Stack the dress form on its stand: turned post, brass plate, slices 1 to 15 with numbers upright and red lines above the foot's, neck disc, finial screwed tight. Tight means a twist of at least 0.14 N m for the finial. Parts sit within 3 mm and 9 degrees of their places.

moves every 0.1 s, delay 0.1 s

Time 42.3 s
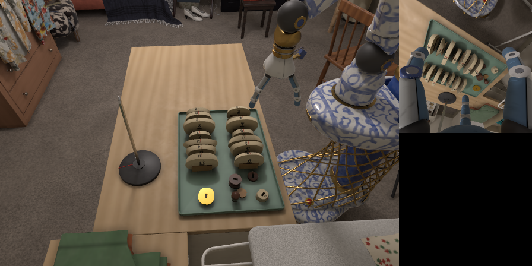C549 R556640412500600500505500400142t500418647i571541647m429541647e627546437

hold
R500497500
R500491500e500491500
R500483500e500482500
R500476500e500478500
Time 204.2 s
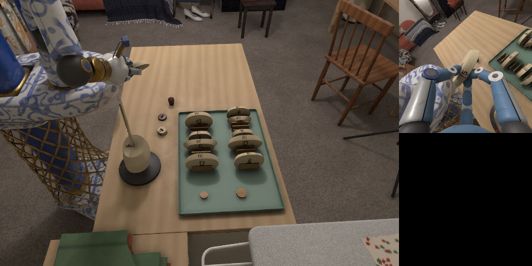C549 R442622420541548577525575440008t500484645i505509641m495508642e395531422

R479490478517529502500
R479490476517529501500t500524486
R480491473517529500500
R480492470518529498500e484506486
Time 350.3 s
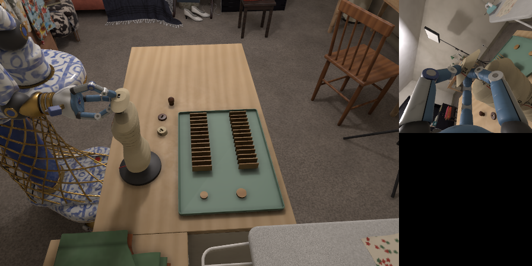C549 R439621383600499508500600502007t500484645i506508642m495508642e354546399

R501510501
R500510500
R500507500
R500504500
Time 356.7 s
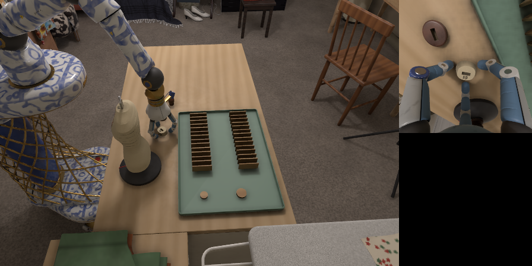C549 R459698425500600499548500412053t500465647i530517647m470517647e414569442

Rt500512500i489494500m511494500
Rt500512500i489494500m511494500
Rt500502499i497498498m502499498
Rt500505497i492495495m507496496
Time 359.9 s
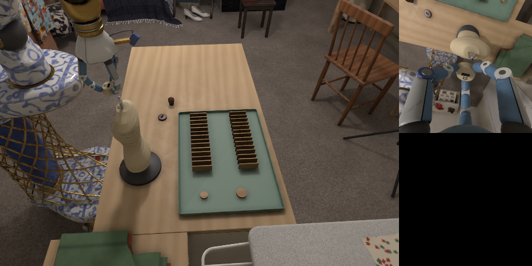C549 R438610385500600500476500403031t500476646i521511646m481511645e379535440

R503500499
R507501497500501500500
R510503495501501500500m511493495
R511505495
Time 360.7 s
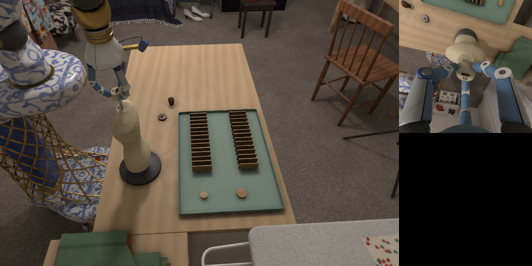C549 R444613383500600500475500403031t500476646i521511646m481511645e384539438

R500506500
R500504500
hold
hold
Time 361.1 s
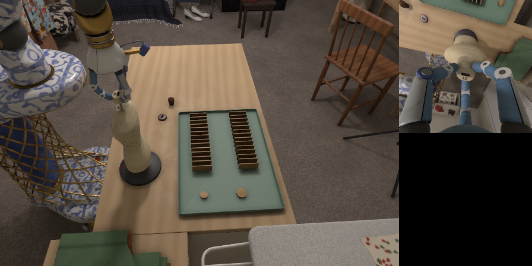C549 R444616383500600500475500403031t500476646i521511646m481511645e385539438

hold
R499502500501500500500
R499505500502499500500
R500509500502499501500
R500511500
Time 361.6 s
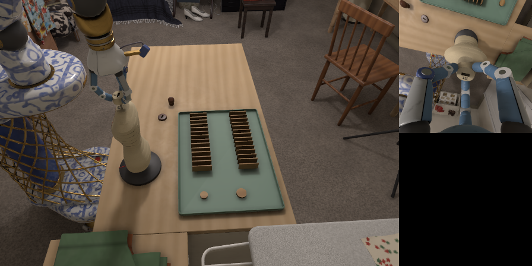C549 R444617383500600502475502403031t500476646i521511646m481511645e385540437

R500512500501499500500t500512495m510492495
R499511500
R500509500
R500506500
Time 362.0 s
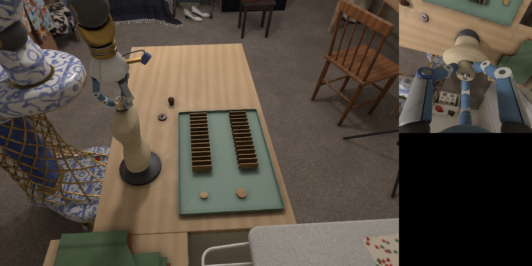C549 R444622383500600503476503403030t500476646i521511646m481511645e387541436

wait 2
R499500500
hold
Rt500509497i489494496m507494497
Rt500503499i496498499m502498499
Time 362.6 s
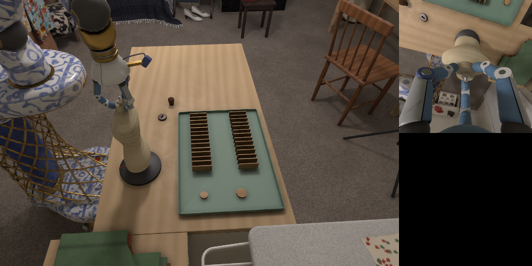C549 R444623383500600503476503403031t500476646i522511646m481511645e387541436

Rt500499500i501500500m499500500
Rt500499500i501500500m499501500
Rt500498500i501501500m499501500
Rt500498500i501501500m498501500
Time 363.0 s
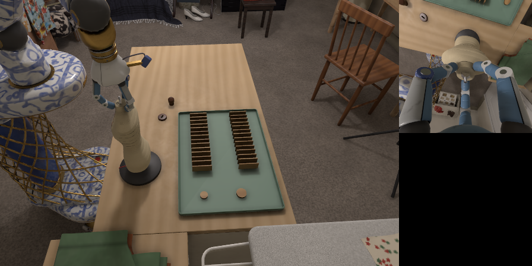C549 R443623383500600503476503403036t500473646i524512646m479512646e387541436

Rt500495500i504503500m495503500
Rt500495500i505504500m494503500
Ri505504500
Ri502502500m496502500
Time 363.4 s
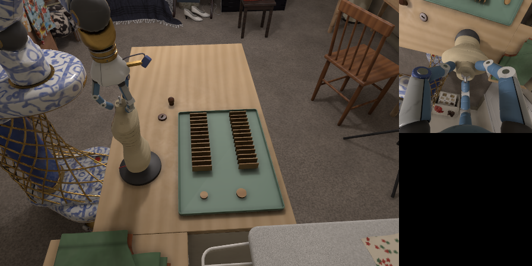C549 R443623383500600503476503403046t500468646i528515646m474515646e387541436

Rm498501501
R500497500t500499501
R500493500m499501501
R500485500t500499500
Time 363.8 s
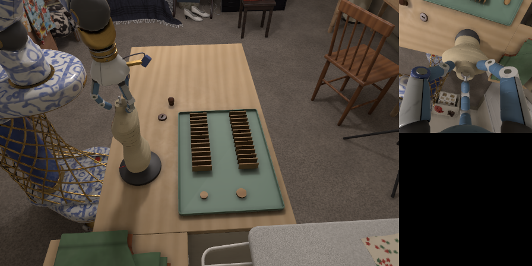C549 R443622383500600503476503403049t500467647i529516646m472516647e386540436

R500478501
R501475505500499501500
R502479512500497501500
R504494526499494501500
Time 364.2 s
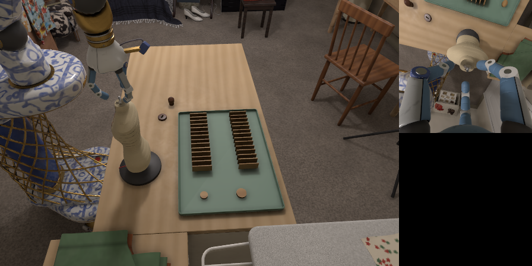C549 R444612385499600503478503402050t500467646i529516646m472516647e384539438

R506511539498490501500
R508524547498487501500
R508533549498485502500
R508538548499483502500
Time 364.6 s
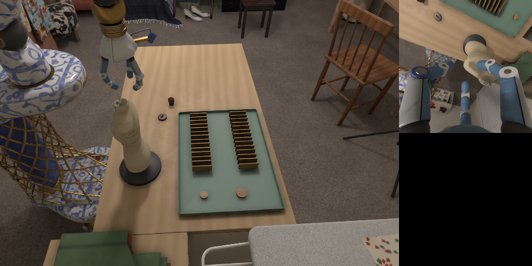C549 R447624407497600499500499400050t500467646i529516646m472516647e382536446

R509541546499480501500
R509544543500479500500
R509545539500478500500
R510548536500477500500
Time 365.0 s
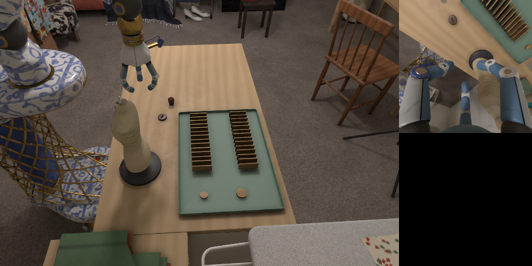C549 R451644425496600497532498405050t500467646i529516646m472516647e387539451

R510550534501476499500
R510551532502475499500
R509552530502474498500
R510551527502476498500
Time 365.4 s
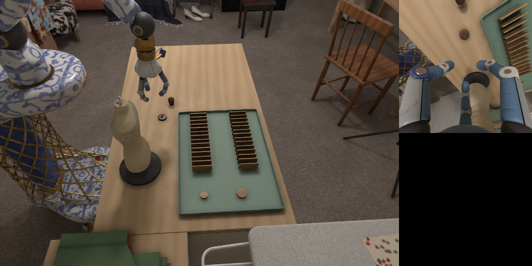C549 R455664437497600497562500421050t500467646i529516646m472516647e398547453

R509550523502478498500
R506544516502484498500
R503535509501491498500
R501522504501496499500
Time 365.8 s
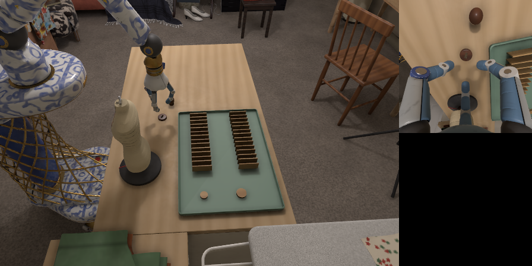C549 R458684445499600499579500439050t500467646i529516646m472516647e407557453

R501512501
hold
R500501499
hold
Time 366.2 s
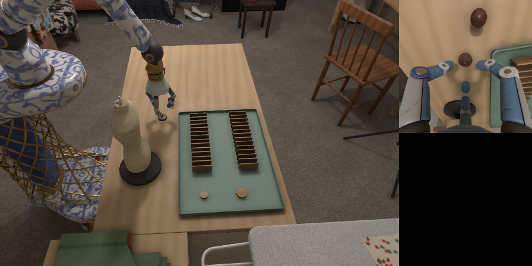C549 R458686445499600500580500440050t500467646i529516646m472516647e409559453

hold
R499504500
R499510500
R500517500
R500520500
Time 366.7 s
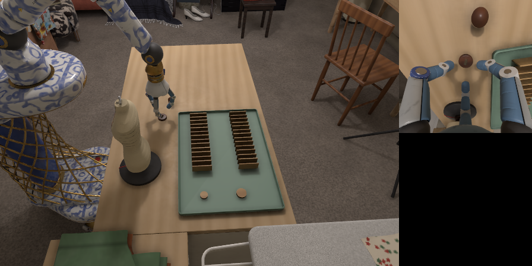C549 R458690445499600500580500440050t500467646i529516646m472516647e411562452

R499519500
R500516500
R500512500
R500508500
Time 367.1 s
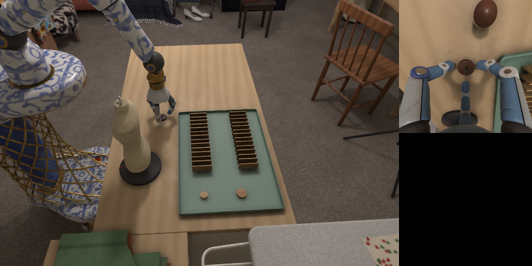C549 R458697445499600500580500440050t500467646i529516646m472516647e414567452

hold
hold
Rt500502500i498500500m502499500
Rt500508500i493497500m507496500
Rt500511500i490495500m511494500
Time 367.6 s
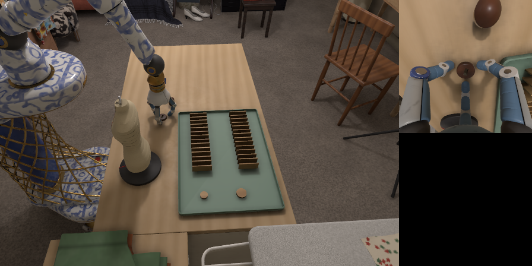C549 R458698445499600500580500440048t500468646i528516646m472516647e414567452

Rt500511500i490494500m511494500
Rt500502500i498499500m502499499
Rt500505498i493496497m508496496
Rt500510495i486492492m515491492
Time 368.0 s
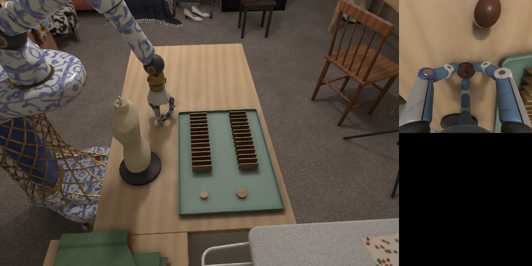C549 R458698445499600499580500440035t500475647i522513647m478513647e414567452

Rt500514493i482489490m519489490
hold
hold
R500499500
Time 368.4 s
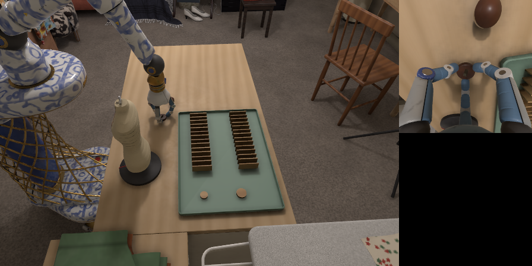C549 R458699445499600500580500440032t500476646i521512646m479512646e414567452

hold
R499498500
R499497500
R500495500
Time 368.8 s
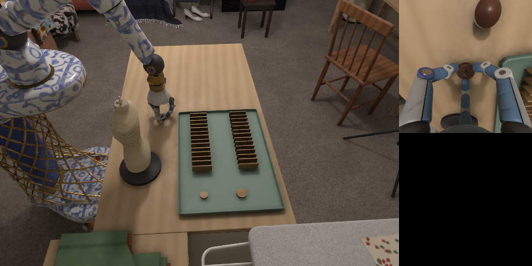C549 R458698445499600500580500440032t500476646i521512646m479512646e414567452

R500487499
R500478498500499500500
R500467493500497500500
R499458487500496500500
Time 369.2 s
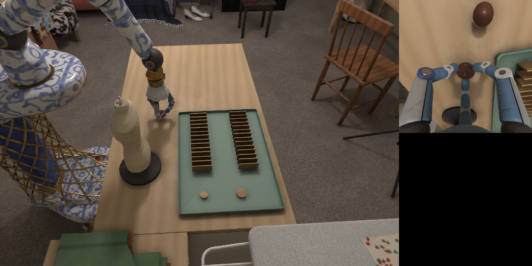C549 R458686443500600500581500442032t500476646i521512646m479512646e410560452

R498451479500494500500
R498448472500491501500
R498448469500490501500
R498449468500491501500
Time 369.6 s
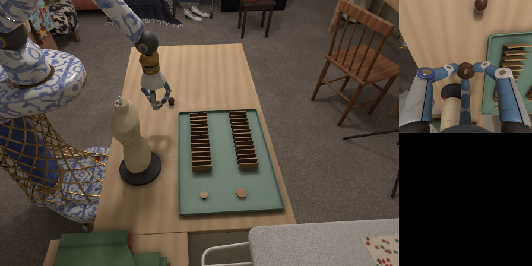C549 R457664431500600500588500453032t500476646i521512646m479512646e399548446

R497448466500491501500
R496449466500491501500
R496450465500491500500
R496451464500492500500
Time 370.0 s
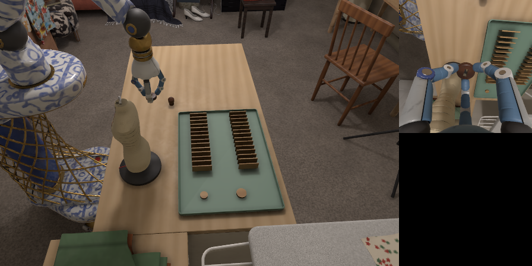C549 R455644418500600500593500463032t500476646i521512646m479512646e388541441

R496451462499492501500
R495452462499493501500
R495454461500494501500
R494455460500494501500
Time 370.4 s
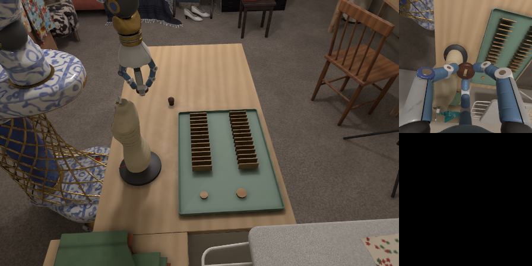C549 R453621400500600500597500474032t500476646i521512646m479512646e383538436

R493461459500495500500
R493470461500496500500
R494485465500497501500m518491491
R495497471
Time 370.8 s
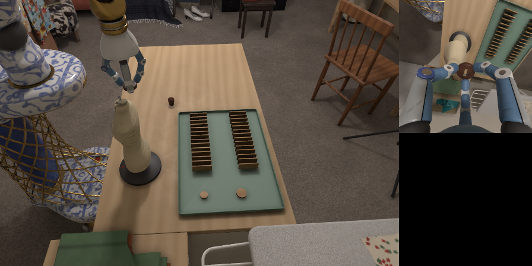C549 R450610384499600500598501480032t500476646i521512646m479512646e382540430

R497502481
R498502490
hold
R500501499
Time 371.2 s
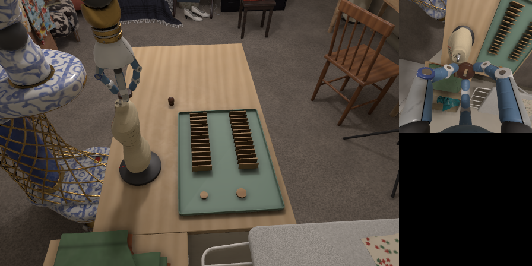C549 R449611380499600500598501480032t500476646i521512646m479512646e383541427

hold
hold
R496500502
R493500504499499500500
R490501506
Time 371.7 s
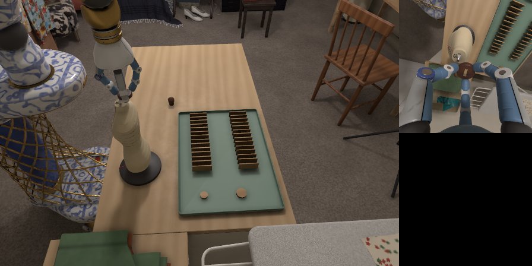C549 R447611381499600499598501480032t500476646i521512646m479512646e382540428

R489504507499499501500
R491506505
R495506502499500501500
R498507501
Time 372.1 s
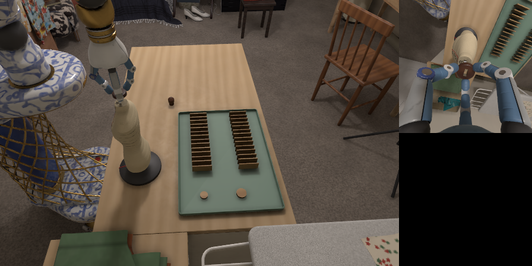C549 R444613383498600498598501481032t500476646i521512646m479512646e379538430

R499508501
R500506500
R500503500
hold
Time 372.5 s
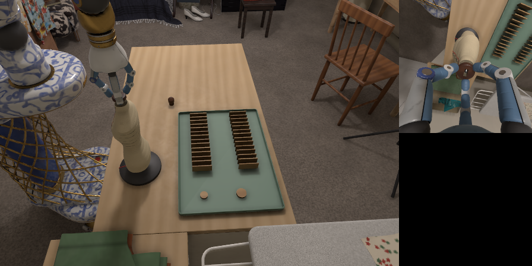C549 R444616383498600498598502481032t500476646i521512646m479512646e379538430

hold
R500500500
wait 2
R500501500
R500503500
R500505500
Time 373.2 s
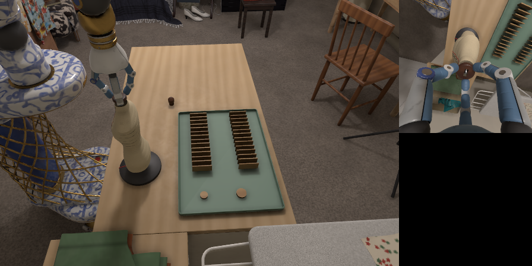C549 R443617383498600498598502481032t500476646i521512646m479512646e380538430

R500507500500499500500
R500506500
R500503500
Rm517491492
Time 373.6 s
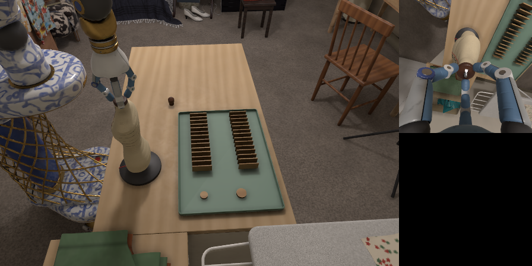C549 R444619383498600498598502482032t500476646i521512646m479512646e380538430

hold
R500500500
hold
Rt500510496i486492493m513493494
Rt500503499i495497498m505498498
Rt500499500i501500500m499500500
Rt500499500i501501500m499501500
Rt500498500i501501500m499501500
Rt500498500i502501500m498501500
Rt500497500i503501500m498501500
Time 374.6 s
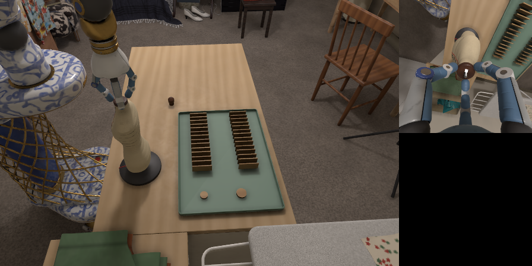C549 R444619383498600498598502482037t500474646i523514646m477513646e380538430

Ri502501500
Rt500498500i502501500m498501500
Rt500498500m498501500
hold
R500497500
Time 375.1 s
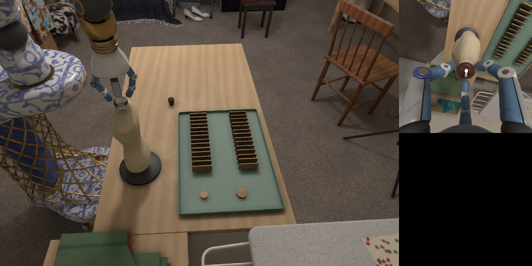C549 R443619383498600498598502482044t500470646i526515646m474515646e380538430

R500494500m499501500
R500486501
R501480503500499501500
R503481510500495501500
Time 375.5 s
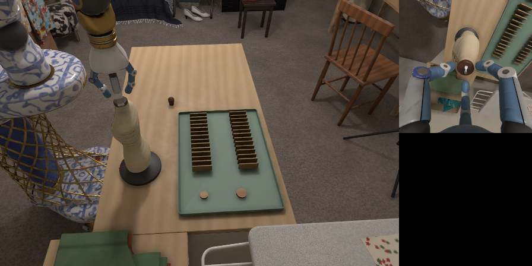C549 R444614383497600498598502482044t500470646i526515646m473515646e379538431

R507486520500491500500
R511499534500485500500
R515511546500479500500
R517520552501476500500
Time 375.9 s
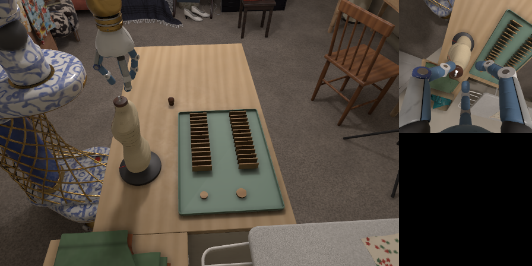C549 R449614400498600497600502509045t500470646i526515646m473516646e378536436

R516525552501476500500
R515529551501475500500
R514532550501475500500
R514535548501476500500e512506504
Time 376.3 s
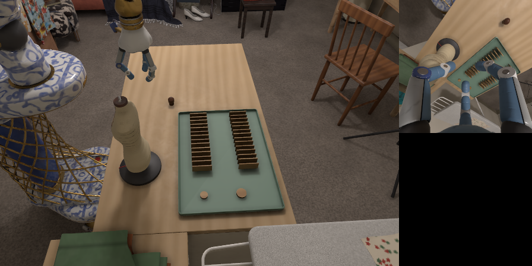C549 R456628422498600497589503545045t500470646i526515646m473516646e381536440

R513537546501477500500
R511539544501477500500
R511541543501477499500
R510543541501478499500
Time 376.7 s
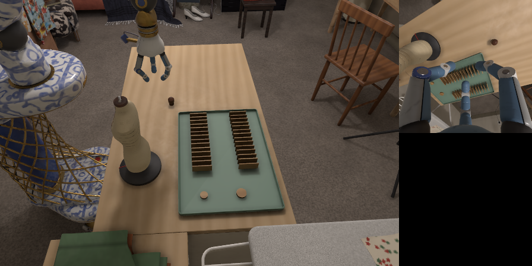C549 R461645442499600498568502573045t500470646i526515646m473516646e390541442

R509544539501478500500
R509545538501479500500
R509545538501479499500
R507546535501480499500
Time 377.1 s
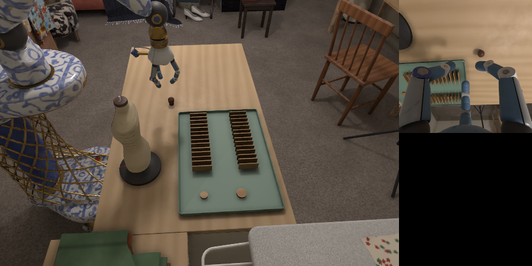C549 R464663456499600499545502589045t500470646i526515646m473516646e401551446

R507545530501483499500
R505539521501488499500
R503532512500493499500
R501520504
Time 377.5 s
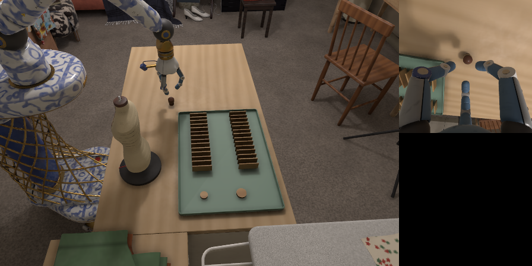C549 R467681467499600499526501597045t500470646i526515646m473516646e410562450

R500511501
hold
R500501499
hold
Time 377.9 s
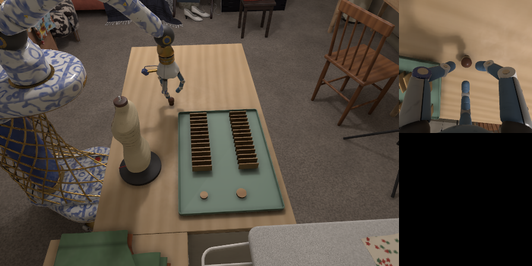C549 R467683467500600499526501597045t500470646i526515646m473516646e412563450

hold
R500504500
R499509501
R499514501
R500518500
